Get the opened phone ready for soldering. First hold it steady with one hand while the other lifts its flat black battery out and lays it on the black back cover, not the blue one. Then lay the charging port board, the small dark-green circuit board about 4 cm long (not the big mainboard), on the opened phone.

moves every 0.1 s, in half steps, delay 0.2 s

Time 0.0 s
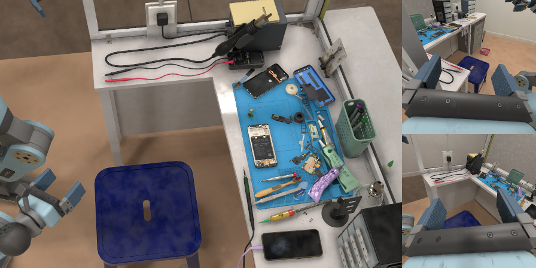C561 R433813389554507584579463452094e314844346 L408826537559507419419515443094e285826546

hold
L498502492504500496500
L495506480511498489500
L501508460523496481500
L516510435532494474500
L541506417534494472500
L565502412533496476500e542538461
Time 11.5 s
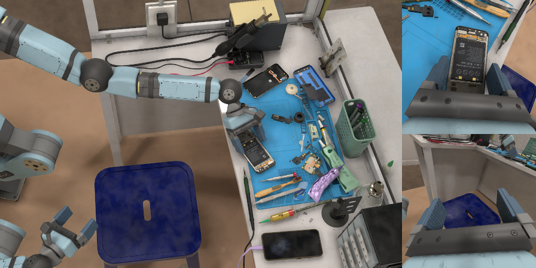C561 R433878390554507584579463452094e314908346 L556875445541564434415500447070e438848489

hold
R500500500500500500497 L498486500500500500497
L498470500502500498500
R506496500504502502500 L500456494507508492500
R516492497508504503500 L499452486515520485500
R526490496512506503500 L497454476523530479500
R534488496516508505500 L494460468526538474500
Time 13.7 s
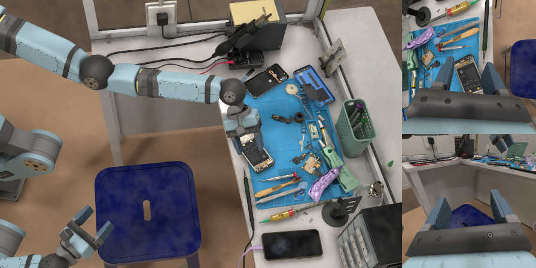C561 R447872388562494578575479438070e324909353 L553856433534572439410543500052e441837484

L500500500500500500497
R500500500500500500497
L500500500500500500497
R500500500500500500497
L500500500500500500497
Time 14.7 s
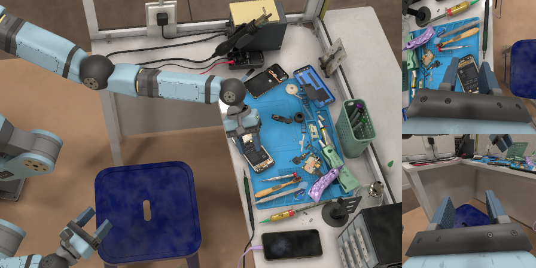C561 R447872388562493578575479438055e324909353 L553856433534572439410543500037e441837484

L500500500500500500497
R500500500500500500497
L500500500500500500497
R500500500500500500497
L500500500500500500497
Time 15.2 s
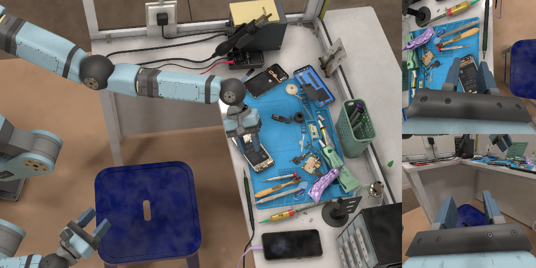C561 R447872388562493578575479438049e324909353 L553856433534572439410543500028e441837484

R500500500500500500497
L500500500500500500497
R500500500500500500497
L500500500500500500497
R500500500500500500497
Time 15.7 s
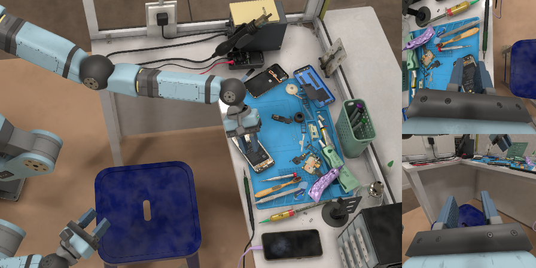C561 R447872388562493578575479438040e324909353 L553856433534572439410543500022e441837484

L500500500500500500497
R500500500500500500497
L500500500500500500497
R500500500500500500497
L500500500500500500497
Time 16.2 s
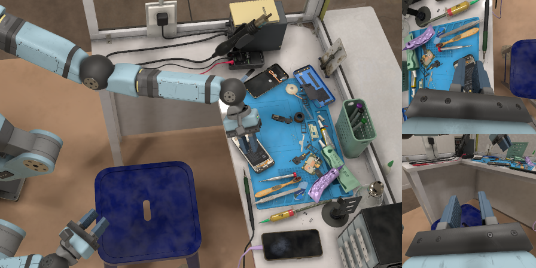C561 R447872388562493578575479438034e324909353 L553856433534572439410543500013e441837484

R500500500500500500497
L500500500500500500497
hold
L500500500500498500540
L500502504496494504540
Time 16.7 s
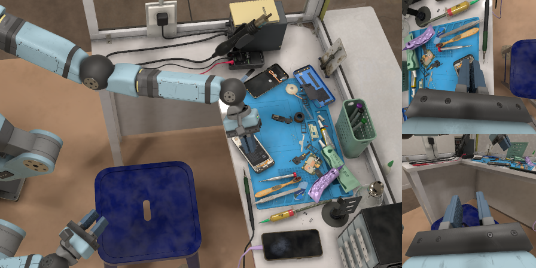C561 R447872388562493578575479438028e324909353 L553856433534572439410543500005e441837484

L501506510491488511540
R500500500500500500497 L501512522485478515540
R500500500500500500497 L502518532479468521540
L502524540476464526535
L503524544476464526500
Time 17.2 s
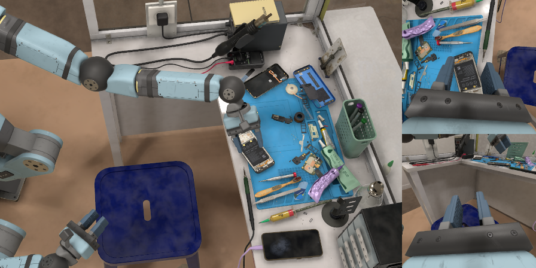C561 R447872388562493578575479438025e324909353 L553858437536569437407531480073e439842485

L503526542476466526500
L504526536477470523500
L503524524483478515500
L501522514491486509500
L500514506496494504500
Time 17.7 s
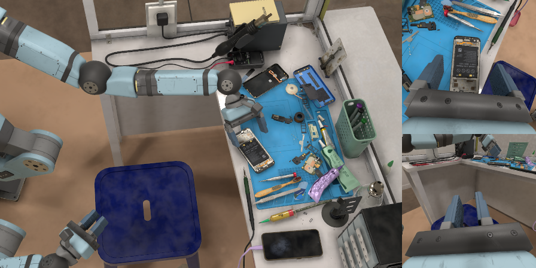C561 R447872388562493578575479438025e324909353 L554865447541564435414503449086e437850487

hold
hold
hold
L505508490502500502500
L511516481504500504500
L511524481506500504500
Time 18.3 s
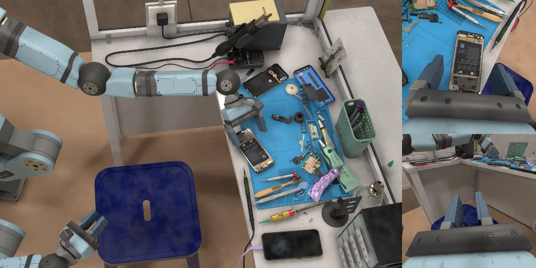C561 R447872388562493578575479438025e324909353 L554867448541564435415500447086e437850488

L507530490
L504528496
L502522498
L500512498
hold
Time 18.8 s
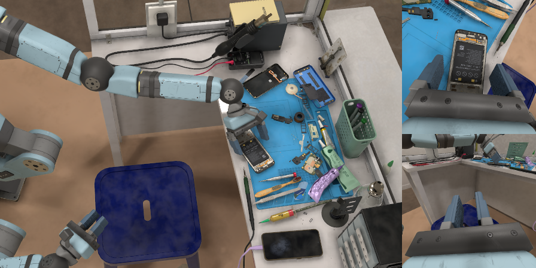C561 R447872388562493578575479438025e324909353 L556874444540567437415500447086e439845488

hold
L500500500500500500481
hold
hold
hold
hold
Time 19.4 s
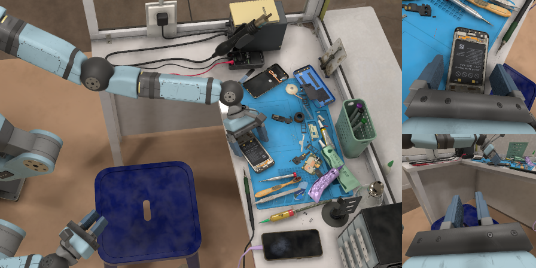C561 R447872388562493578575479438025e324909353 L556875444540567437415500447070e439845488

hold
L500500500500500500496
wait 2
L500490500
L500480500
L500476500
L500478500
L500486502
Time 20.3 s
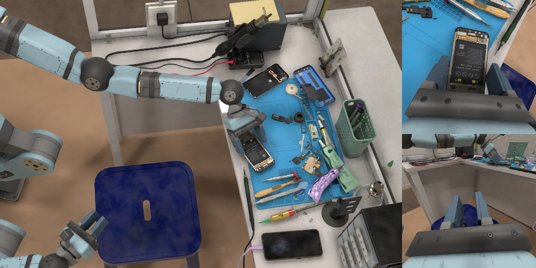C561 R447872388562493578575479438025e324909353 L556873444540567437415500447070e439845488

hold
hold
hold
L500486500
L500472498
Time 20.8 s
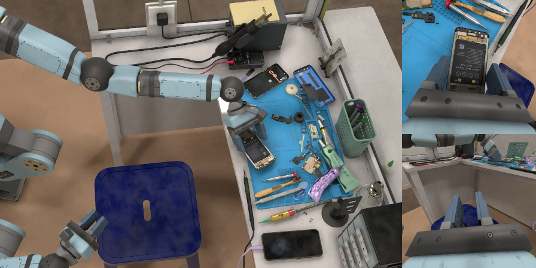C561 R447872388562493578575479438025e324909353 L556870444540567437415500447070e439845488

R504498500502500500500 L500460494506508494500
R508496500506502502500 L497454490511518487500
R518492499508502501500 L495452482517528481500
R526488496510502501500 L492456472520536475500
R532486496512504503500 L492460466522542471500
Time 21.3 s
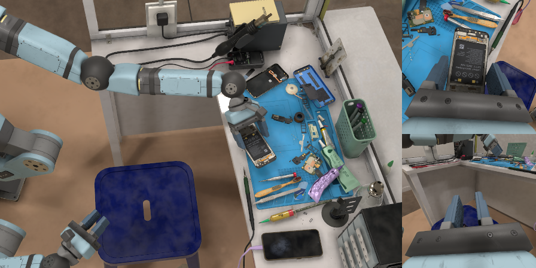C561 R449871387563491577575482436025e326909354 L556860442538568437410512459070e440841487

R534488496512504503500 L490464465522544471500
R536484496512504501500 L486466463522542471500
R538484496512504501500 L483470459522542469500
R540484494512504501500 L483472459522542469500
R540486494512502501500 L483472459522542469500
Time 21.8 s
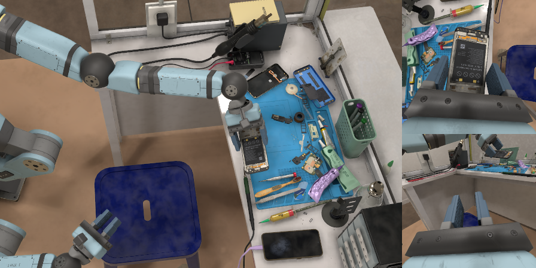C561 R459867386566483573573491432025e334908358 L552850432533571438410544503070e441834483

R540484494512502501500 L481470459522544469500
R540484494512504501500e534492524 L479472459522544471500
R540482496512504499500 L477474459522542471500
R540484496512504499500 L477474459522542469500
R542484493512506499500 L479474459522542469500
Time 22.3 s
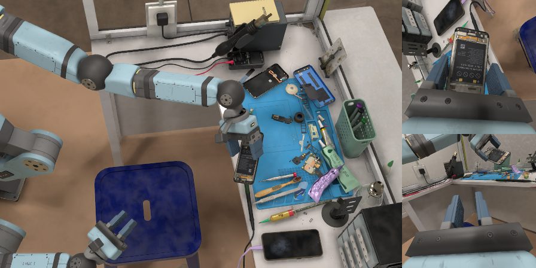C561 R470863384568475569571500430025e345906363 L546843420529575441437562547070e440830479

R542484493512506499500e532486502 L477472457520544469500
R542482493512504499500e533484488 L475474457520544471500
R542484491510504499500e534484496 L475476457522542471500
R542482493510504497500e534482500 L473476460522542471500
R542480493512504497500e534482496 L471474460522544471500
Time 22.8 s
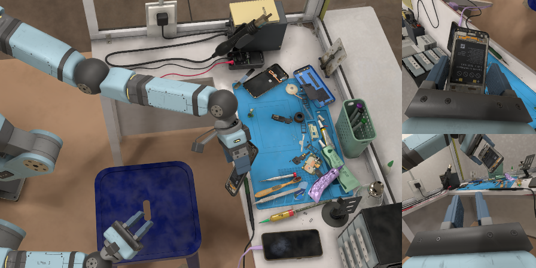C561 R482858382570467563569507427025e354902364 L540836409529578444484561577070e439828474

R542482493512506497500e534482504 L471472460522544471500
R544484493512506497500e534480506 L473474460522542471500
R544482493512504497500e536478502 L471474460524544470500
R542482493510506495500e537478512 L469474460524544472500
R542480495510506495500 L470474462524542472500
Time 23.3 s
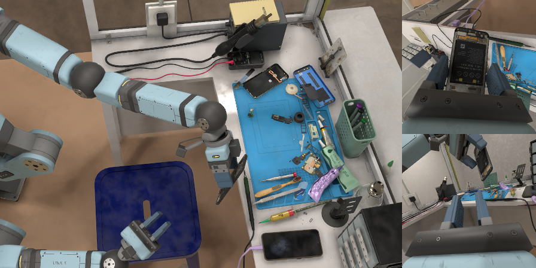C561 R494853380571458556566513426025e364896364 L532829398529581450535540585070e437825469

R544480497510506495500 L470474464524542472500
R542480497510506495500 L468476466524542474500
R538480500510506495500 L470478472523538479500
R532482502508506496500 L481484481517528485500
R524488504504504498500 L489490491511518489500
